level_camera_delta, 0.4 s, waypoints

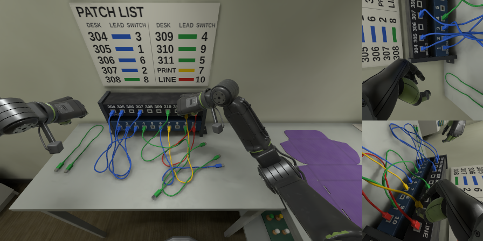R 22 367 451, 0 80 59, -100 0 0, 2, tips 15 34 124, 16 57 125, 7 45 62, -10 43 55, -22 42 51. L -405 340 390, -55 71 44, -62 0 -78, 16, tips 15 -25 124, 15 -68 125, 6 -44 74, -10 -40 66, -22 -39 59. Base. Head 0 42. Camera 1351, 0 67 75, 100 0 0

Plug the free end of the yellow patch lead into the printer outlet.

R500500511498500500498t503516495i502485494m500500500r500500500l500500500 L500500500500500500499t500500500i499500500m500500500r500500500l500500500
